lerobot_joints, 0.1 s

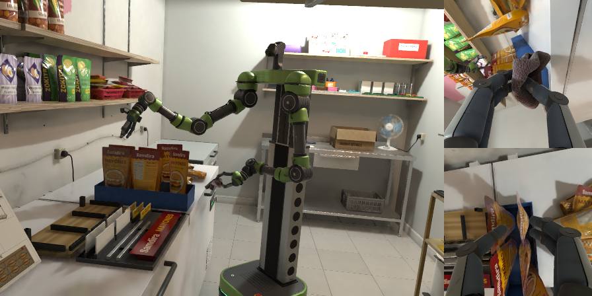R joints 6 55 67 23 -78 121, 844 -290 1191, 35 -23 -91, -65 -75 -6, 38, tips 0 -28 146, 12 27 147, -12 26 146. L joints -80 -17 108 -51 -83 49, 342 -94 940, 93 -37 -7, 10 43 -90, 0, tips 0 11 145, 12 -7 147, -12 -5 147. Torso joints 680. Base. Camera 1457 1576 1477, -55 -82 -17, -83 55 6
{"right_j1.pos": 6.4, "right_j2.pos": 55.4, "right_j3.pos": 66.9, "right_j4.pos": 23.1, "right_j5.pos": -78.4, "right_j6.pos": 120.7, "right_grip.pos": 30, "right_thumb_x.pos": 0.0, "right_thumb_y.pos": -28.0, "right_thumb_z.pos": 145.8, "right_index_x.pos": 11.5, "right_index_y.pos": 26.9, "right_index_z.pos": 146.5, "right_middle_x.pos": -11.5, "right_middle_y.pos": 26.4, "right_middle_z.pos": 146.3, "left_j1.pos": -80.3, "left_j2.pos": -17.4, "left_j3.pos": 108.0, "left_j4.pos": -50.7, "left_j5.pos": -82.7, "left_j6.pos": 48.8, "left_grip.pos": 0, "left_thumb_x.pos": 0.0, "left_thumb_y.pos": 11.4, "left_thumb_z.pos": 145.1, "left_index_x.pos": 11.5, "left_index_y.pos": -6.8, "left_index_z.pos": 147.1, "left_middle_x.pos": -11.5, "left_middle_y.pos": -5.3, "left_middle_z.pos": 146.9, "t1.pos": 680.5, "forward.pos": 0.0, "left.pos": 0.0, "turn_left.pos": 0.0}

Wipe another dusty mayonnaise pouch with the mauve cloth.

{"right_j1.pos": 7.2, "right_j2.pos": 57.1, "right_j3.pos": 63.2, "right_j4.pos": 24.7, "right_j5.pos": -76.8, "right_j6.pos": 118.3, "right_grip.pos": 30, "right_thumb_x.pos": 0.0, "right_thumb_y.pos": -27.8, "right_thumb_z.pos": 146.0, "right_index_x.pos": 11.5, "right_index_y.pos": 27.1, "right_index_z.pos": 146.5, "right_middle_x.pos": -11.5, "right_middle_y.pos": 26.8, "right_middle_z.pos": 146.4, "left_j1.pos": -80.3, "left_j2.pos": -17.4, "left_j3.pos": 108.1, "left_j4.pos": -50.7, "left_j5.pos": -82.8, "left_j6.pos": 48.8, "left_grip.pos": 0, "left_thumb_x.pos": 0.0, "left_thumb_y.pos": -10.3, "left_thumb_z.pos": 133.8, "left_index_x.pos": 11.5, "left_index_y.pos": 13.2, "left_index_z.pos": 136.9, "left_middle_x.pos": -11.5, "left_middle_y.pos": 12.9, "left_middle_z.pos": 138.1, "t1.pos": 680.4, "forward.pos": 0.0, "left.pos": 0.0, "turn_left.pos": 0.0}
